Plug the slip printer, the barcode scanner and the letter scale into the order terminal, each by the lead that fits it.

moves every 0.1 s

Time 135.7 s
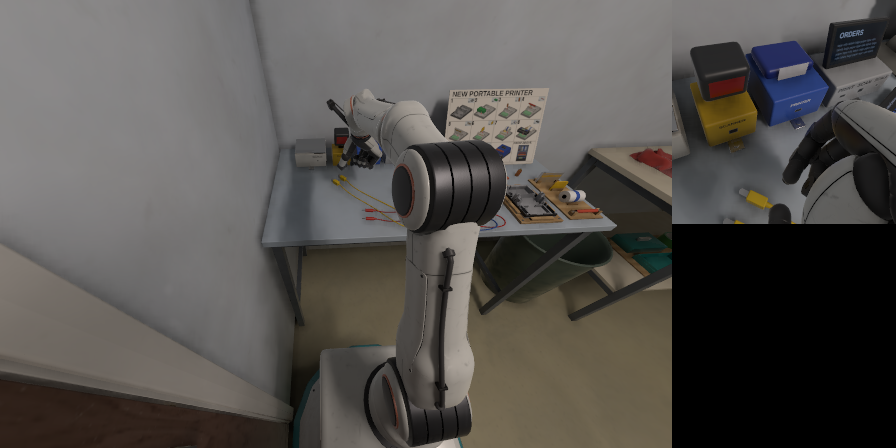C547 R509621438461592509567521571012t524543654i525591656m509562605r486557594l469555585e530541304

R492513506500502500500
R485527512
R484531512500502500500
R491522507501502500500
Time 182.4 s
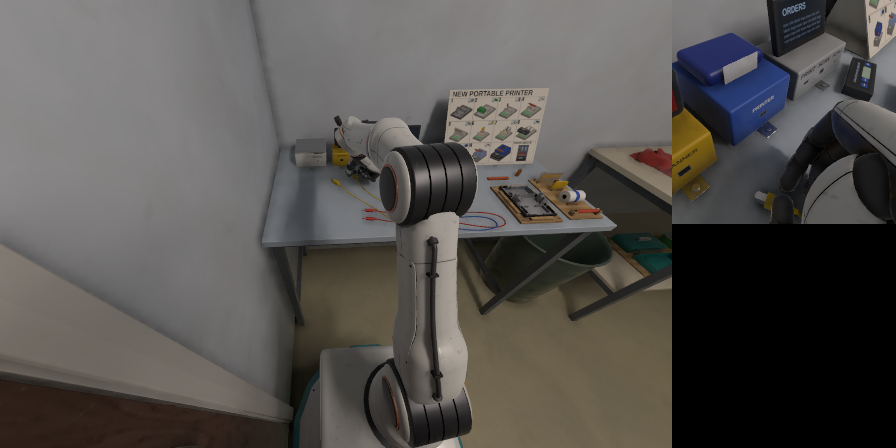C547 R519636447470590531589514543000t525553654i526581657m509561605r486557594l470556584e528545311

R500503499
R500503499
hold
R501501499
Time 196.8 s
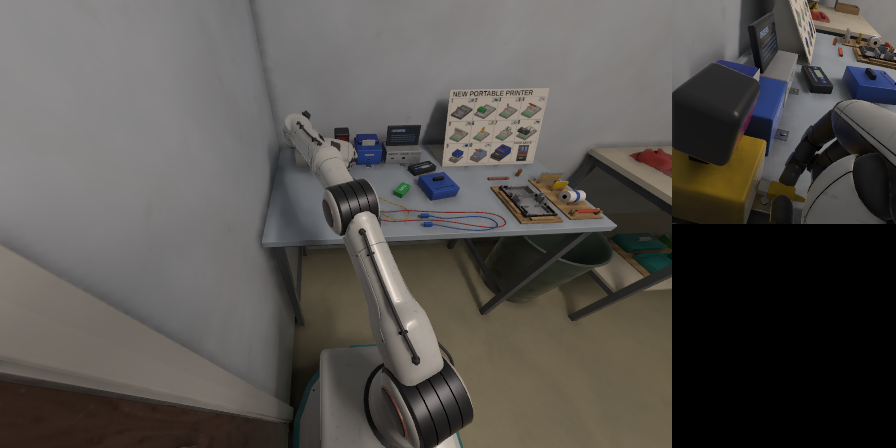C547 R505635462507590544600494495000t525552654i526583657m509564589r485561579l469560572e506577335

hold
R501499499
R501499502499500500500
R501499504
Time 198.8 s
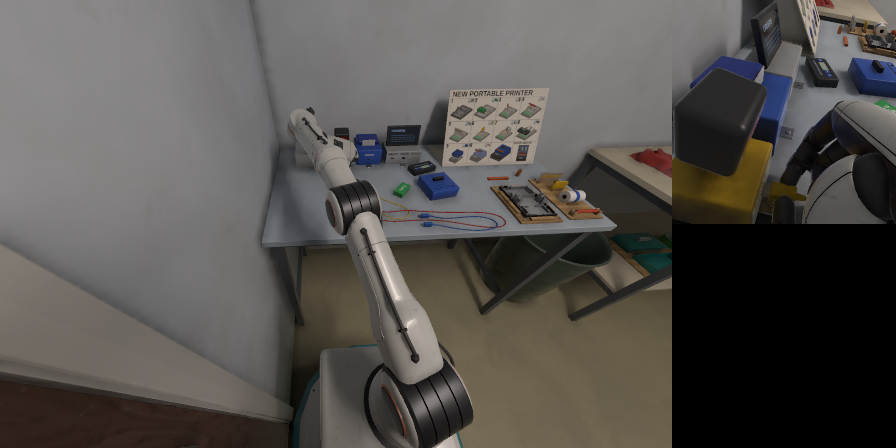C547 R505635464502590543600501495000t523552653i525583657m509564589r485561579l469560572e508580337

hold
R501499500
hold
hold
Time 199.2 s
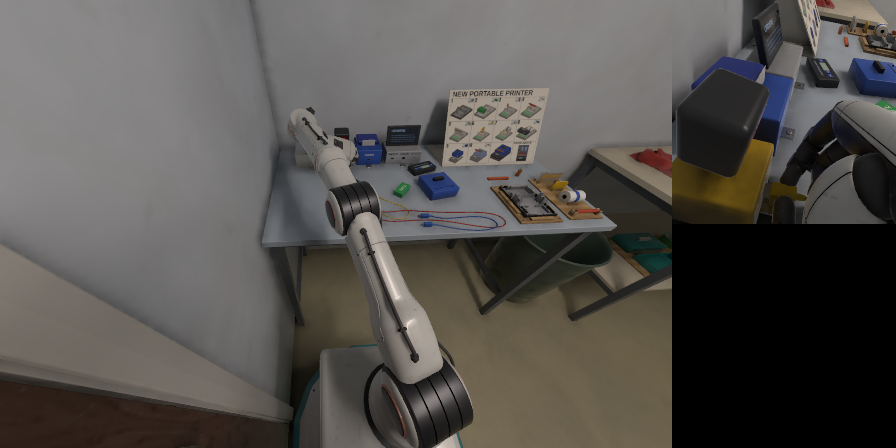C547 R505635465502590543600500495000t523552653i525583657m509564589r485561579l469560572e508581338

R501499502
R501499504
R501499505
R501499506
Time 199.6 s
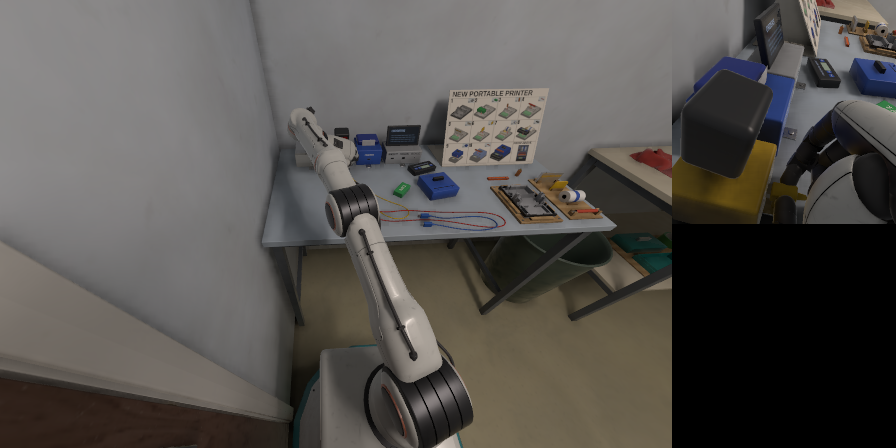C547 R505635466502590543600501495000t522553653i525583657m509564589r485561579l469560572e507583339

R501499506
R501499506
R501499504
hold
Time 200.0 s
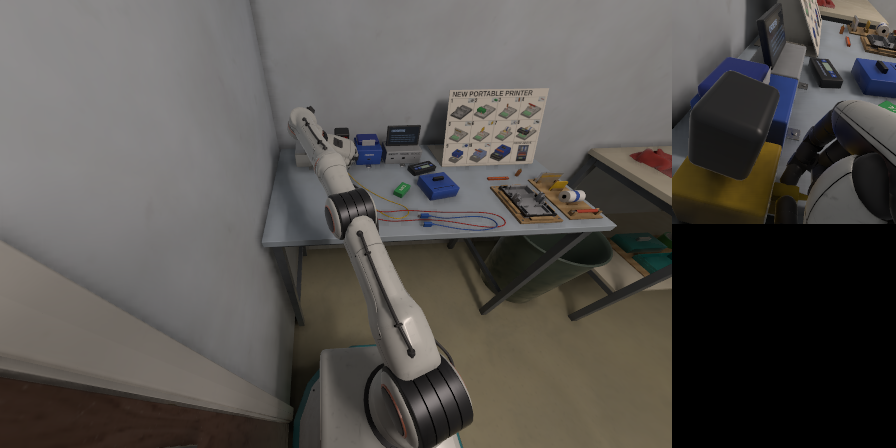C547 R504635467502590543600501494000t521553652i525584657m509564589r485561579l469560572e507588341

hold
R501498499
R502498496
R502498495
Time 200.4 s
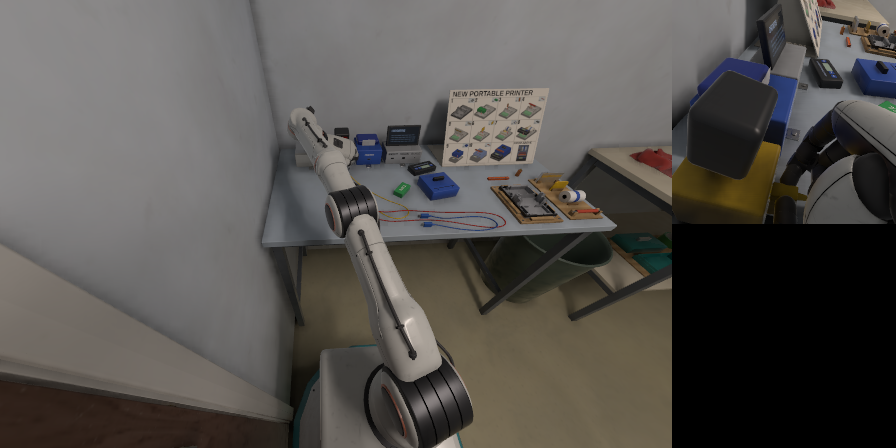C547 R505635467502590543600501495000t522553653i525583657m509564589r485561579l469560572e507585340

hold
R501498496
hold
hold
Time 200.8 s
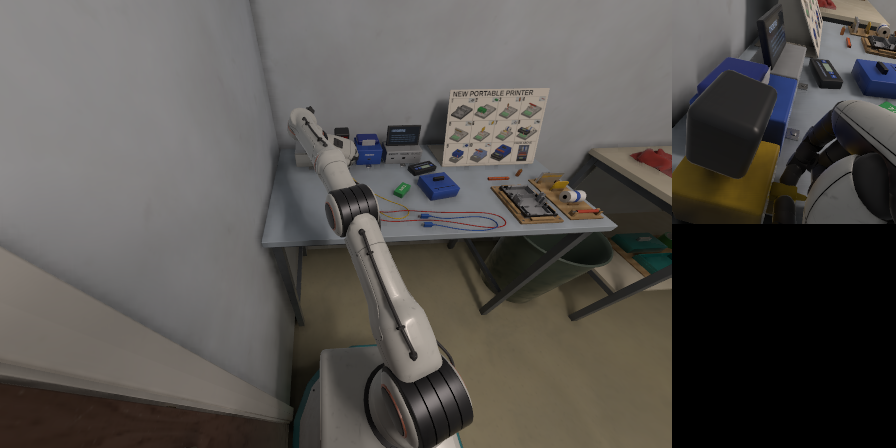C547 R505635466502590543600500495000t523553653i526583657m509564589r485561579l469560572e507583339

R502498498t503515493i503484491
R502498499t501505498i501494497
Rt500499500i500501500
R501498499t500499500
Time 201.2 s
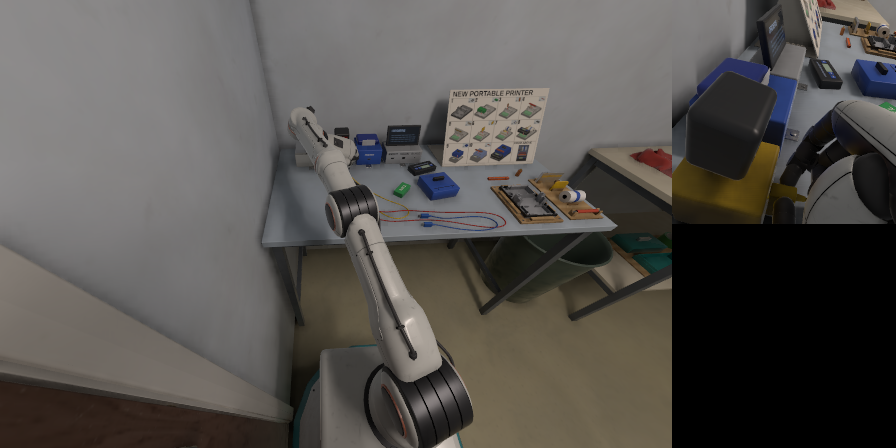C547 R505635466502590543600500495002t523551653i526584657m509564589r485561579l469560572e507584339

R501495499t501499500i500502500
R501490498t501498500i500502500
R501481495t500494500i499506499m500499502r500499502l500499502
R501476492t501493500m500499508
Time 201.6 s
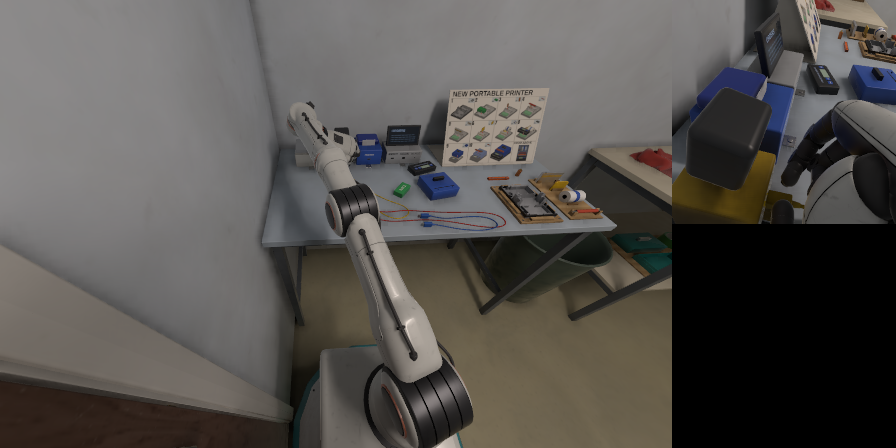C547 R505629465502590543600500495009t523546654i525589657m509563591r485560581l468559573e507583339

R501483493t501495501m500497511r500497508l501497507
R501494497m500499510r500498505l502496506
Rm500500507r501496506l501498507
Ri500499500m500500503r501498505l501500505
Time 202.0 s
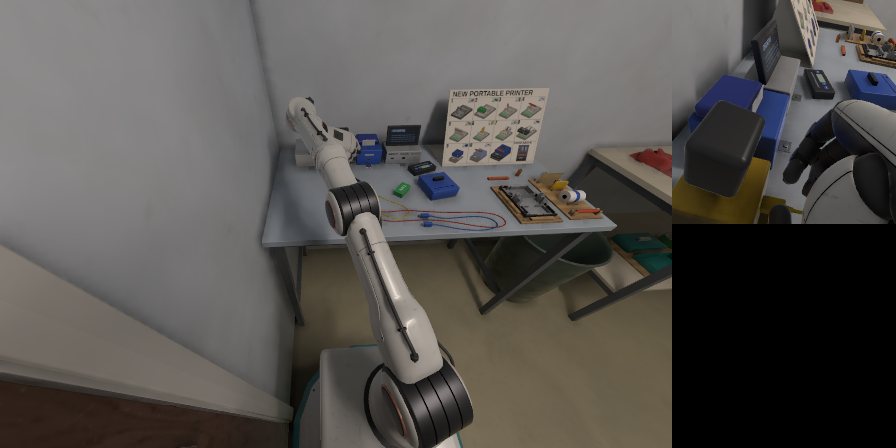C547 R505626464502590543600501495013t524543655i524591657m509562603r486556588l469555581e507581338

R503497498499499500500m500500503r500499504
R512488495495496501500l500500502
R522478492490493503500r500501502
R528476489487490504500r500501502
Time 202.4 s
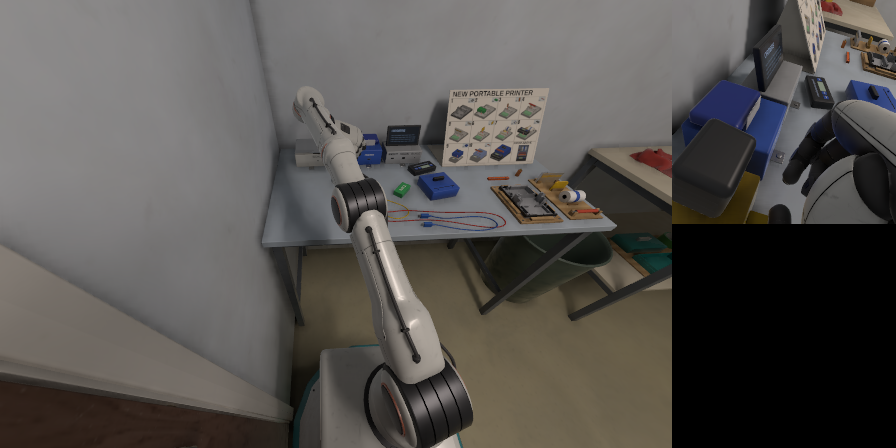C547 R510621462497594534600503502012t524543655i525591657m509561605r486556592l469556584e511579338

R530481488486489503500r500501502l501500501
R531484487486488503500
R530487485487488504500
R529490483487488505500
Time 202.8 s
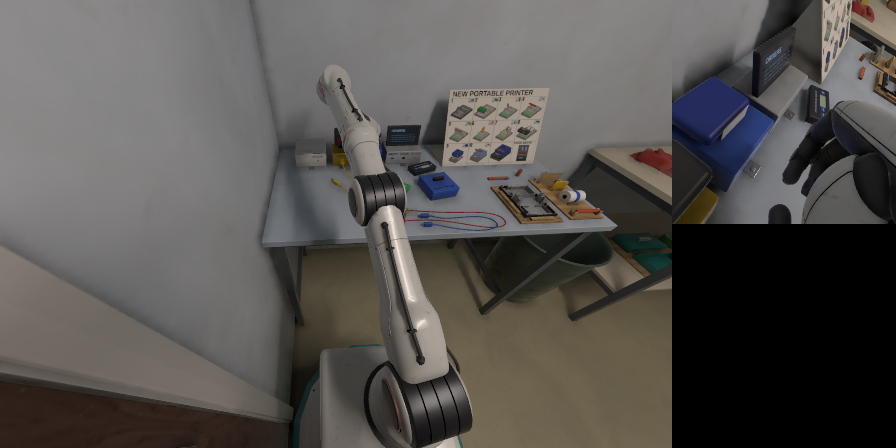C547 R521616456488598515598509517012t524543655i525591657m509561605r486557594l470556585e519574337

R529491481488487506500
R528494480489487507500
R529494478490486507500
R528497476490486507500
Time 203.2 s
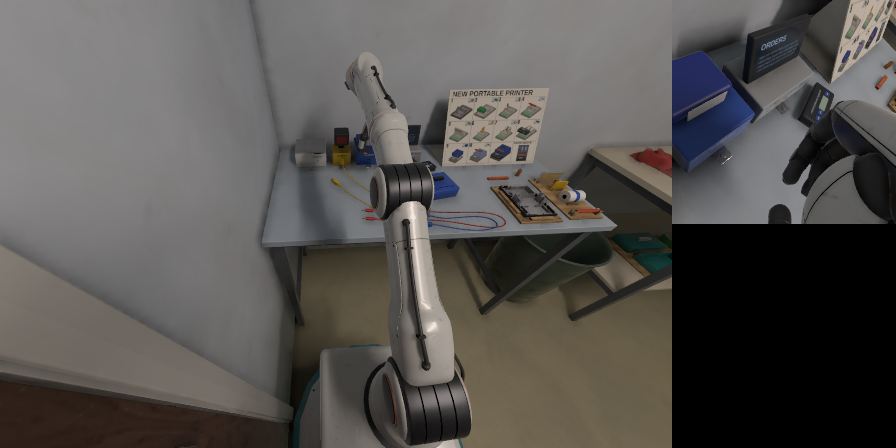C547 R533613446477597492590525536012t524543655i525591657m509561605r486557594l470556585e529566334

R528498475491486507500
R527499474493486508500
R527499473495485508500
R526499472496485508500
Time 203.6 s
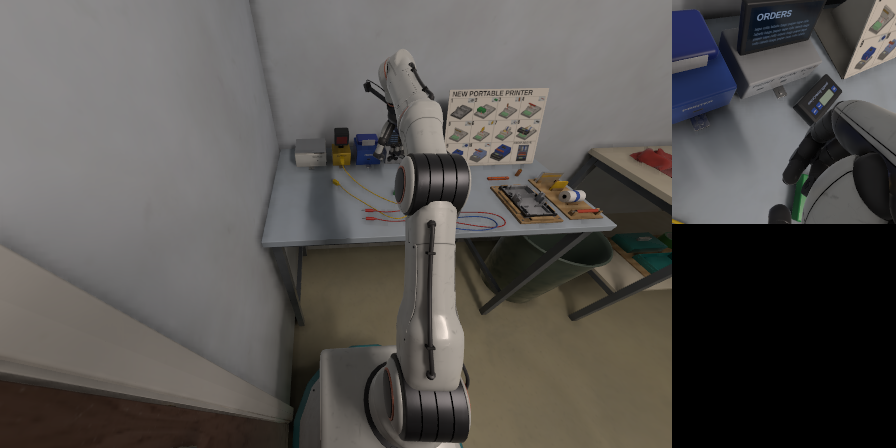C547 R543613435470593478578537550012t524543655i525591657m509561605r486557594l470556585e537557326

R526499470497485509500
R526499469498484509500
R525499469500485509500
R524500468502485509500
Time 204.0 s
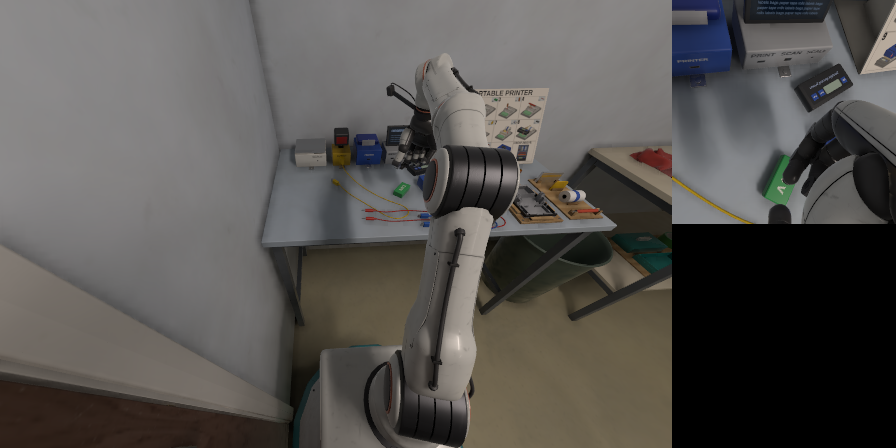C547 R553613422464587468558548565012t524543655i525591657m509561605r486557594l470556585e545548316

R524500467504485508500
R524501466505485508500
R523502466507485507500
R523505466509486506500
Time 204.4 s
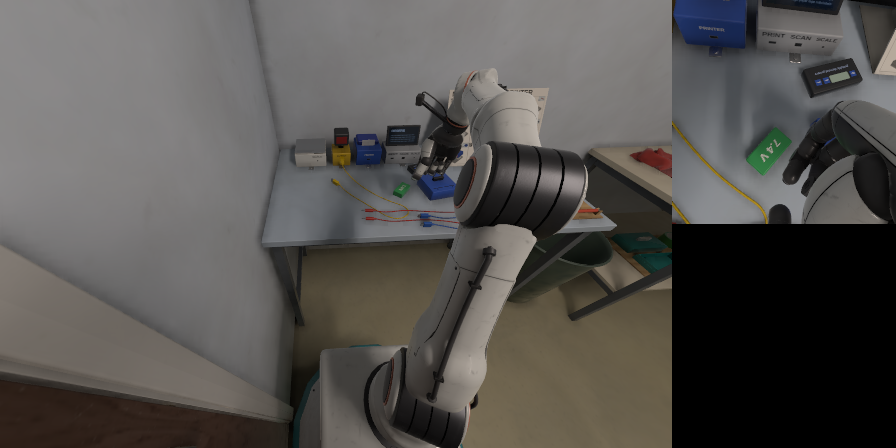C547 R565614406461586466532547582012t524543655i525591657m509561605r486557594l470556585e549541303

R523507467510487505500
R523511467512488504500
R523514466513488502500
R522517467514489500500
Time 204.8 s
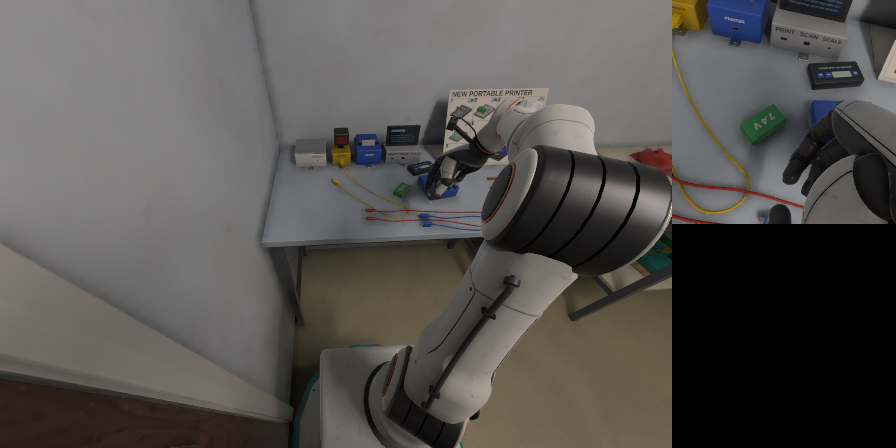C547 R575620393463589475513531594012t524543655i525591657m509561605r486557594l470556585e550536289

R520519469514491499500
R512512480509495500500
R504504493
hold
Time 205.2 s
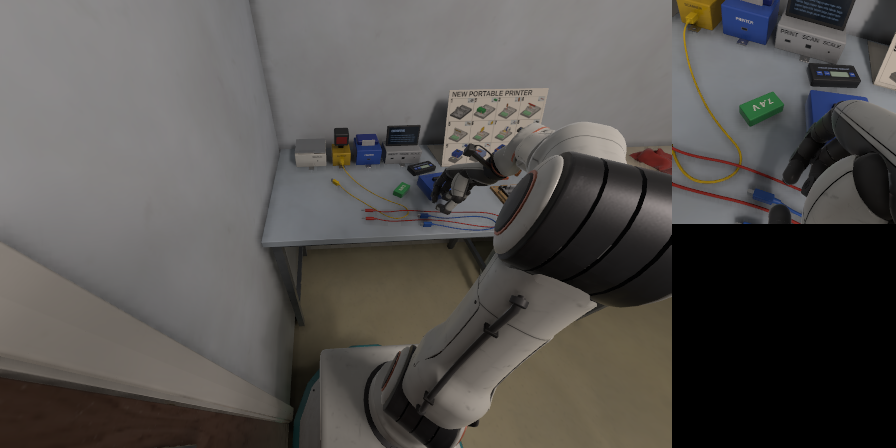C547 R579624387464592484507520598012t524543655i525591657m509561605r486557594l470556585e549533282

R499499500499500499500
hold
R498501500500499500500t500502500i500498500
R490516503500496500500t500502499i500498499m500500499r500500499l500500499
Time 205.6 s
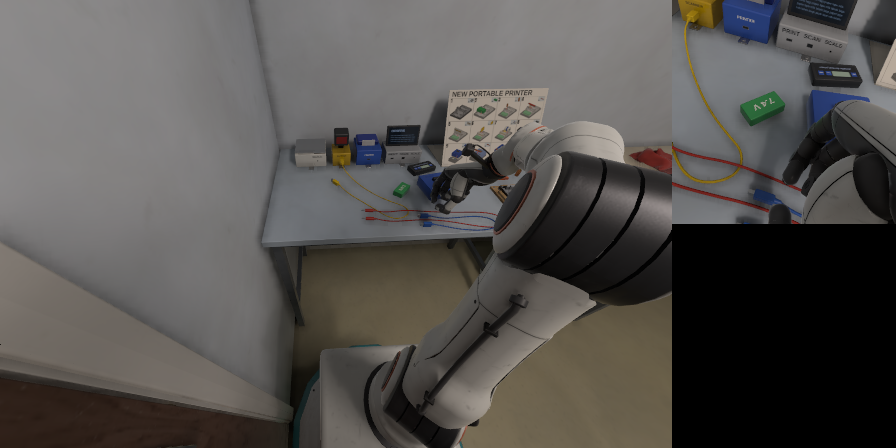C547 R578625387465592483506520598011t524544655i525590657m509561605r486557594l470556585e549534282

R483530505500493500500t500501500i500499500m500501500r499500500l500500499
R486528504t500502499i500498499m500500499r500500499
R494518501500498500500t501504499i501495499m500500496r500501496l500501497
R499512499t500500501i500499500m500500501r500500501l500500501
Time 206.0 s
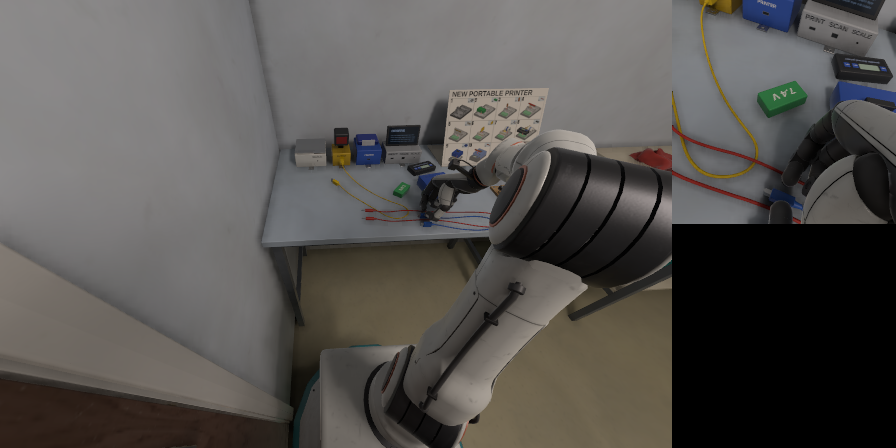C547 R574636388466592480499521598006t525547653i525586656m509562602r486557591l469556582e550535286

R499512499t500498501i500502501
Rl501499502
Ri500501500
R500499499
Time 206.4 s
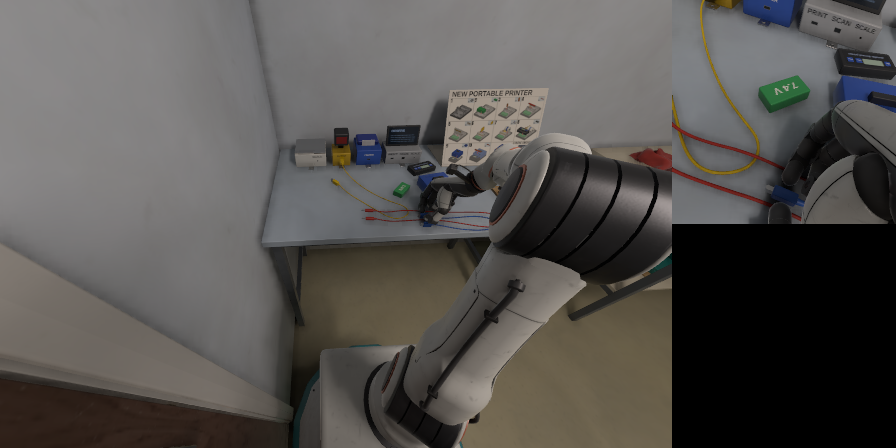C547 R574638388466592480499521598010t524544655i525589656m509562605r486557594l470555585e551535287

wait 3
R499500500i499500500
hold
R499500500
hold
hold
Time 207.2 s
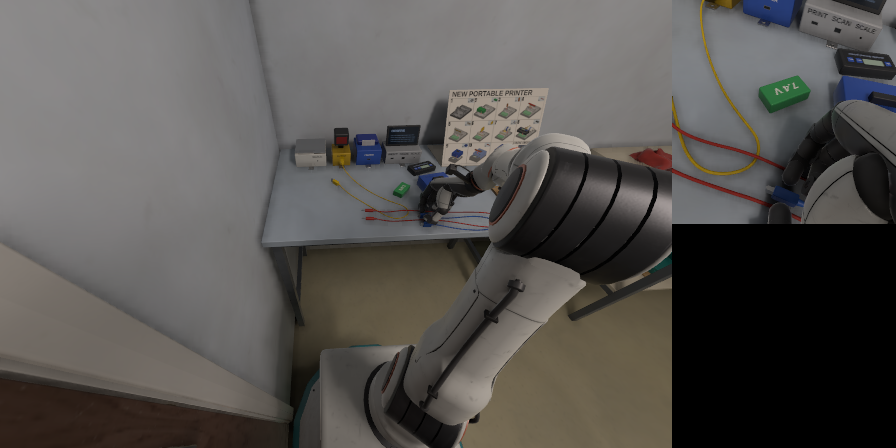C547 R574638389466592480500521598010t524544654i525589656m509562605r486557594l470555585e551535287

Rt500503500i500497500
Rt500505500i500495500
hold
Rt500503500i501495500
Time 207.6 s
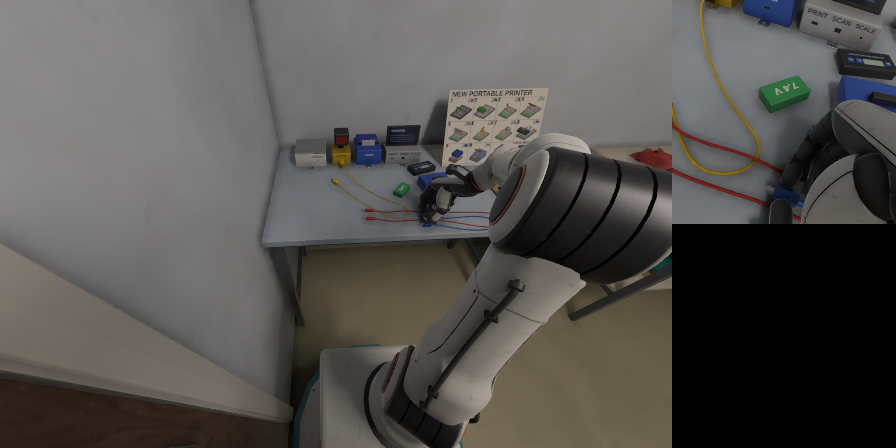C547 R574638389466592480499521598003t524549654i525585656m509562605r486557594l470555585e551535287

Rt500502500i501495500
Rt500502500i501495500
Rt500503500i500495500
Rt500499500i500499500
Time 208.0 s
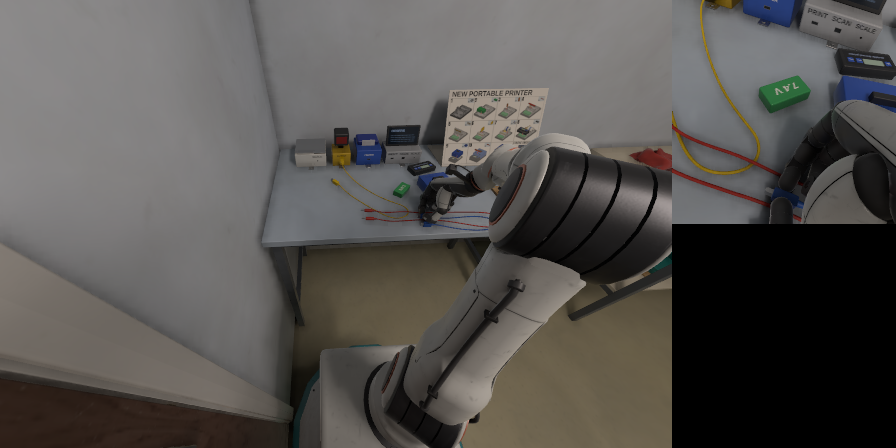C547 R574638389466592480500521598000t524550655i526580657m509562605r486557594l470555585e551535287

Rt501508496i501492495m500500498r500501498l500500498
Rt502517492i503484491m500499495r500500496l501500496
Rt503522489i504479488r500500496
Rm500500495r500500496l501501496
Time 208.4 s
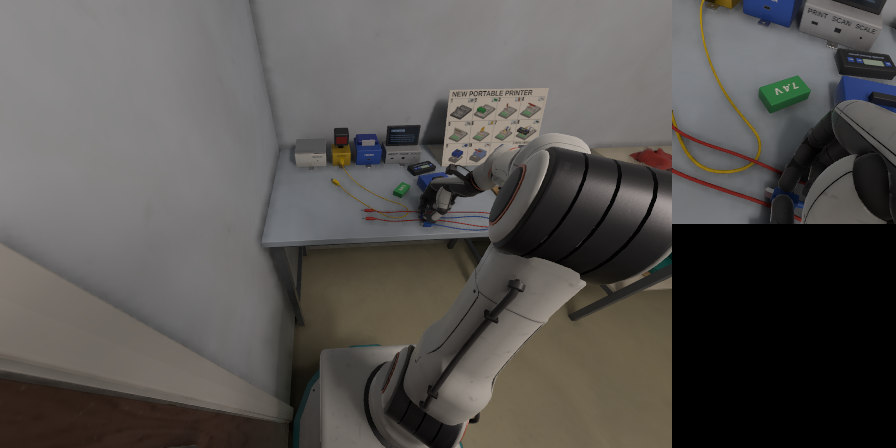C547 R574638389466592480500521598000t525552654i527579657m509561601r486557590l470555581e551535287

Ri504479487m500500495r500500496l501501496
Rm500500496r500501496
R499498500m500500496r500501496l500501497
R496489500500502500500m500500496r500501496l500501497
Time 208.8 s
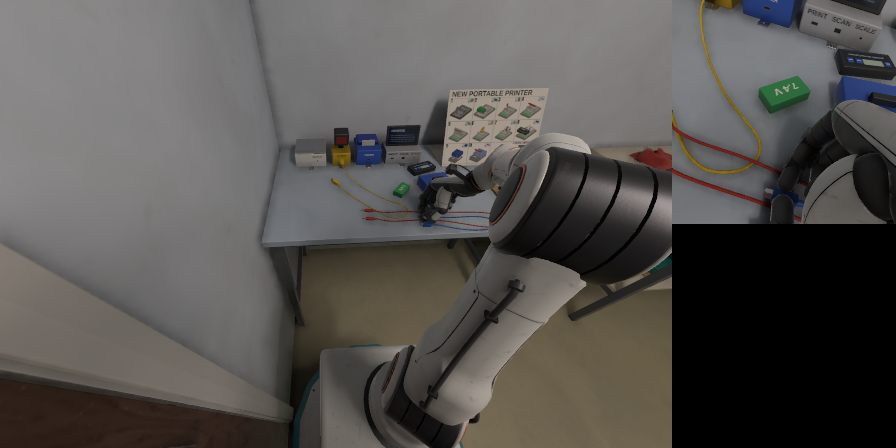C547 R573638389466592480500521598000t525552654i527579657m509561595r486557585l470557577e551535287

R491480502500505500500m500500496r499501496l500501497
R481482504500511500500m500501496r499501497l500501497
R471489507500516500500
R466494509501518500500m500502498r500502498l500501498
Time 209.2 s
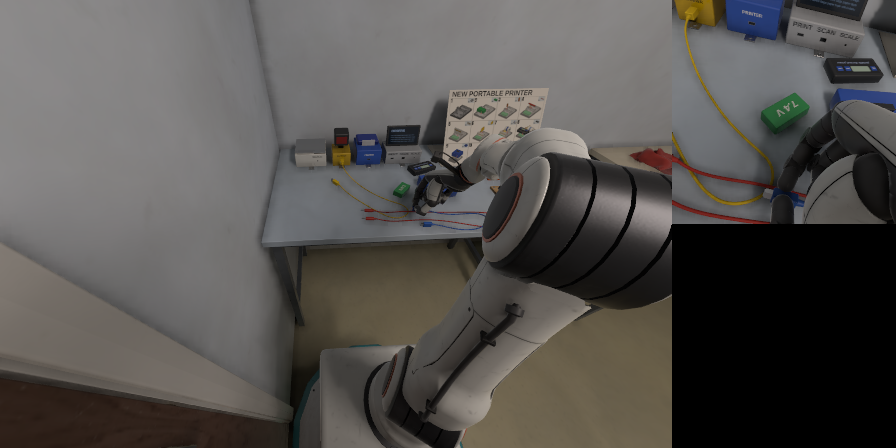C547 R566632391463592485515521597000t525552654i527579657m509562590r486558581l469558573e545533281

R467495510501519500500
R470495512501519500500
R474496514501519500500r499502499
R479497518500519500500
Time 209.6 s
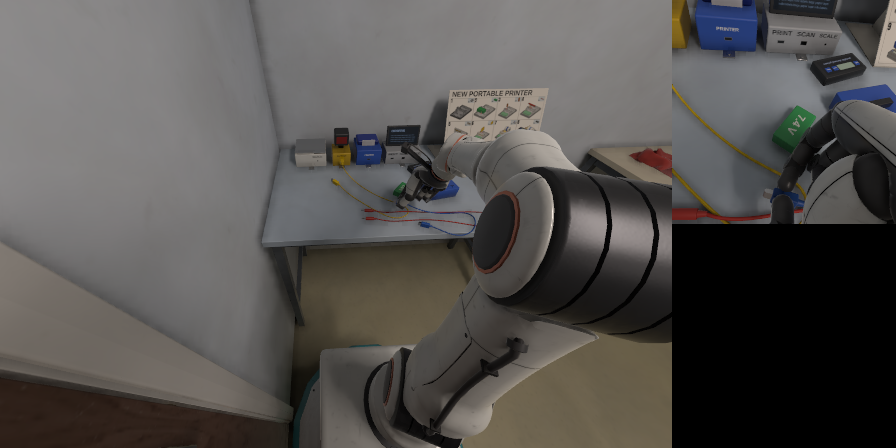C547 R553630397460592497541521589000t525552654i527579657m509564589r486560580l469559572e539531275

R482499521500519500500
R484499523501519500500
R484499523501519500500
R485499523501519500500
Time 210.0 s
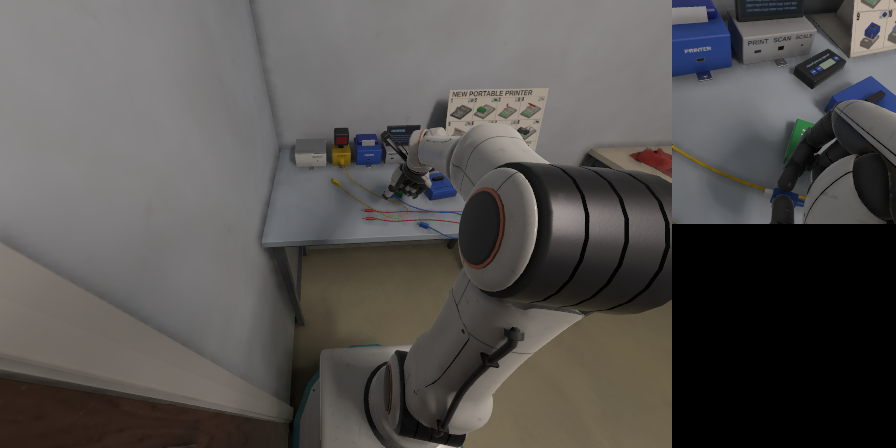C547 R545630409461592509568521571000t525552654i527579657m509564589r485561579l469559572e538532278

R485500522500519500500
R485500526500519500500
R486501531500519500500
R488503536500519500500
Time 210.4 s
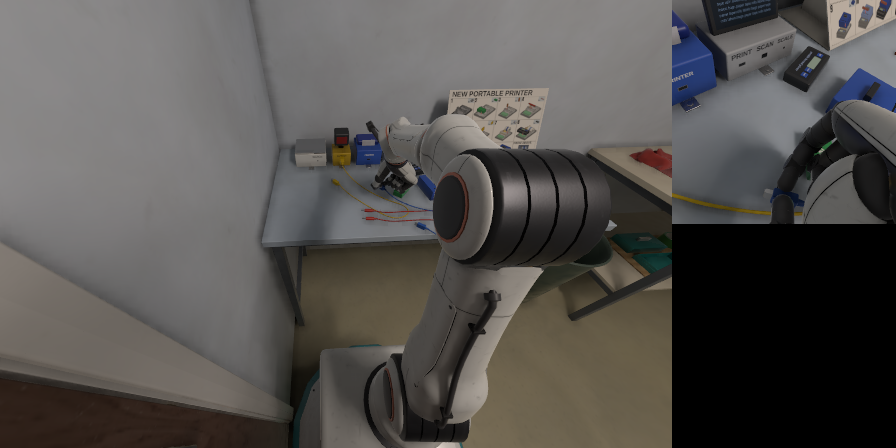C547 R540631419465592518583521552000t525552654i527579657m509564589r485561579l469559572e536534288

R489504542501519500500
R490507544501518500500
R491509540500515500500
R493514528500509500500
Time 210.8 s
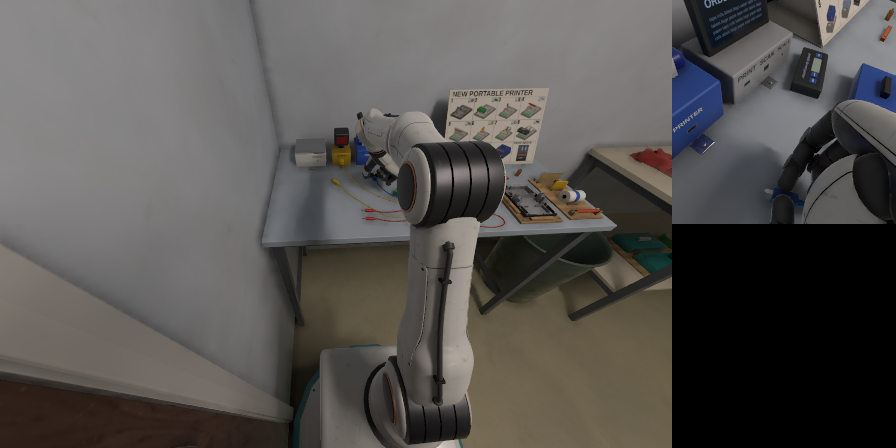C547 R535634440472592527594522526000t525552654i527579657m509564589r485561579l469559572e532542307

R497516514
R499510504502501500500
hold
hold
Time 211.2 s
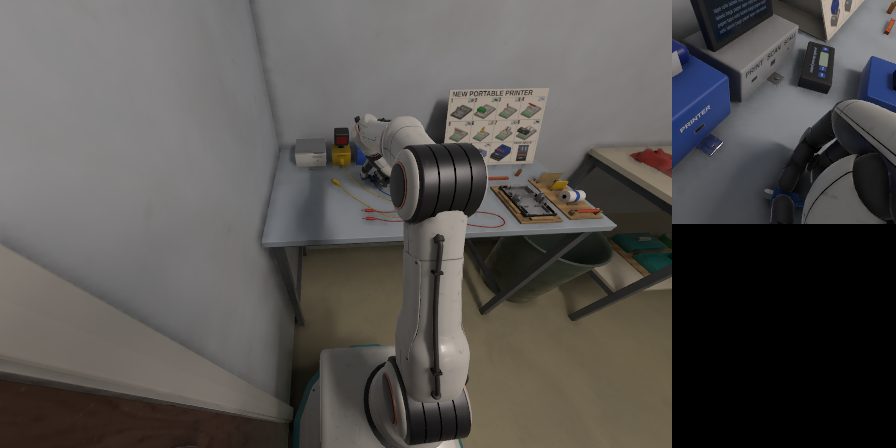C547 R535638442472592528595521525000t525552654i527579657m509564589r485561579l469559572e531545312

hold
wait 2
R501499499
R502499499
hold
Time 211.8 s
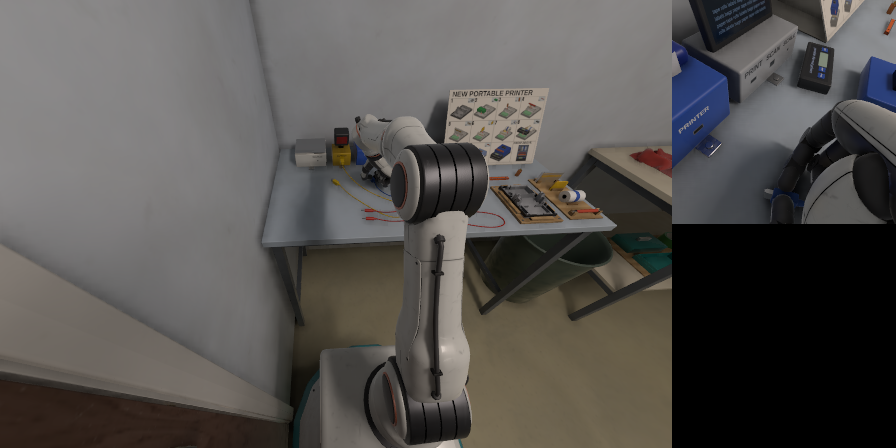C547 R535638442472592528595521525000t525552654i527579657m509564589r485561579l469559572e531545312

hold
hold
Rt501511495i501489494
Rt501500500i500499500
Rt500499500i500501500
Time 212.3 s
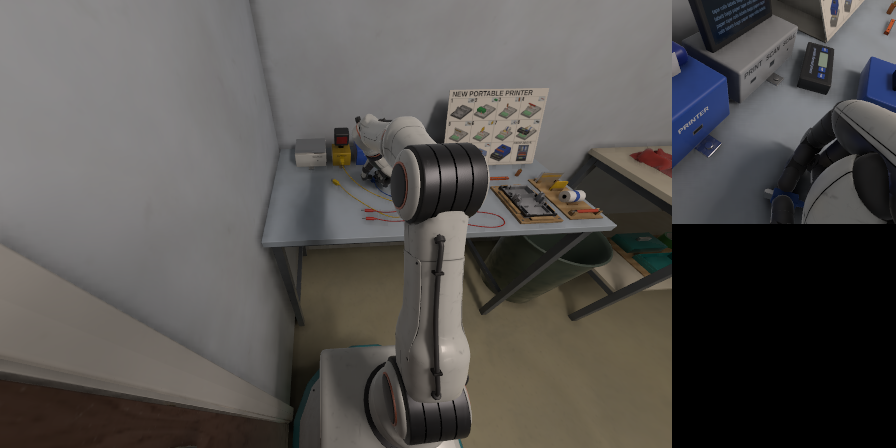C547 R535638442472592528595521525000t525551654i527579658m509564589r485561579l469559572e532545312

Rt500498500i500502500
Rt500498499i500502499
Rt500498500i500502500
Rt500495500i499506499m500499506r500498505l501498505
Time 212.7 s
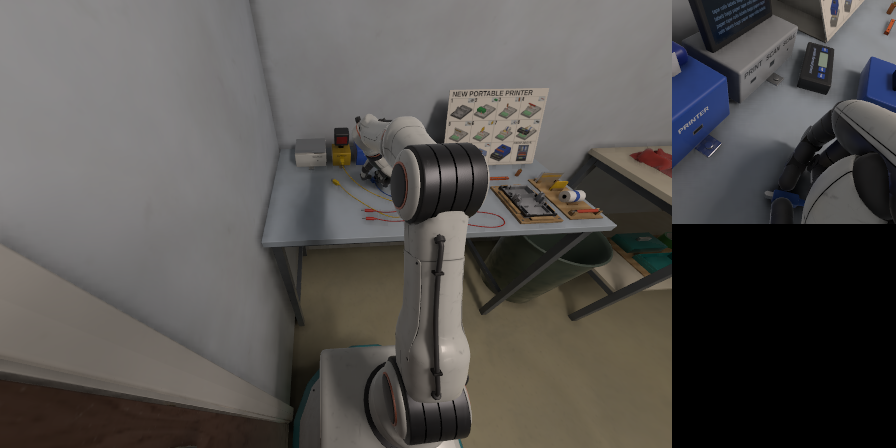C547 R535638442472592528595521525002t524549654i527582657m509564589r485561579l469559572e532545312

Rt500497501m500498510l500498505
Rm500498510r500497509l501498508
Ri499501500m499500508r500500505
R500497499m499501506r500501505l501499506
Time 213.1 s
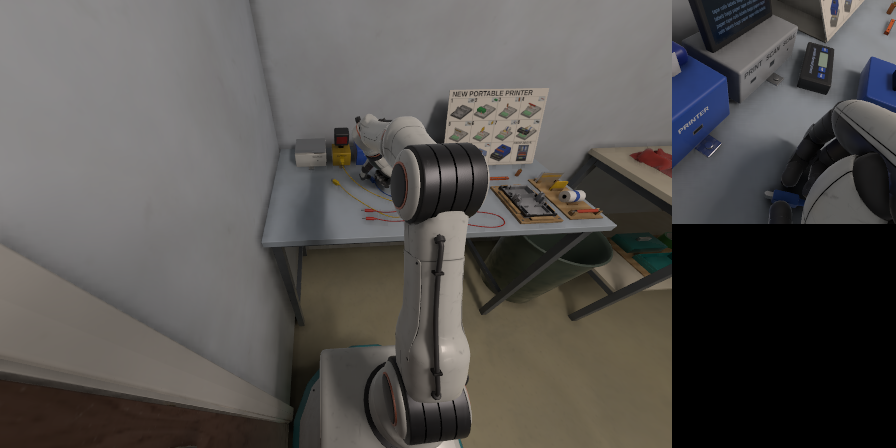C547 R535638442472592528595521525007t524546655i525587656m509561602r486559589l469556581e532545312

R500493499m500500503r500500503l500500502
R497489498501500498500m500500502l500500502
R493485497504500495500r500499502l501500502
R492487497505500495500r500499502
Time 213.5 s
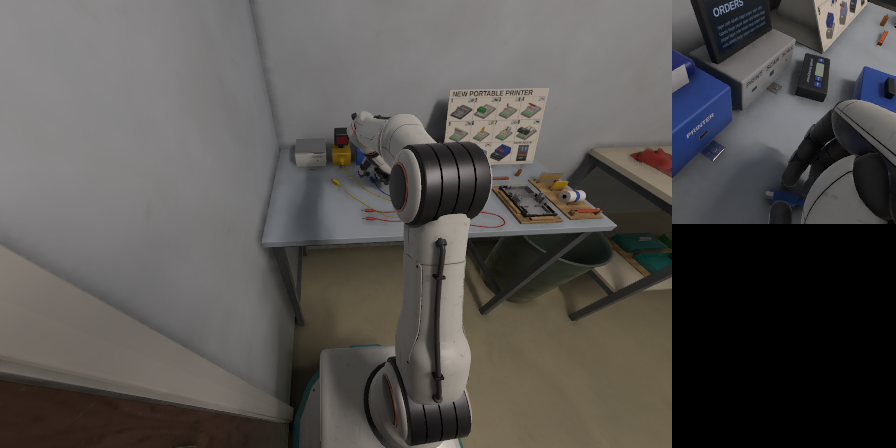C547 R533633442476592532595516526007t524546655i525587656m509561605r486558592l470556584e531544310

R495493498
hold
hold
hold
